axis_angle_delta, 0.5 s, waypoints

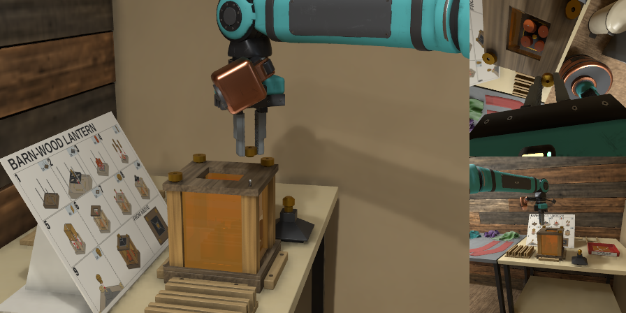R 601 -181 252, 0 -1 -100, -75 -66 0, 23. Camera 160 847 518, 40 -88 -24, -91 -41 -2

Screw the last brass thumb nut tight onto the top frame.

position: -0.6 1.4 -0.6; rotation: 0.03 0.02 1.00 6.3; gripper: 1.3
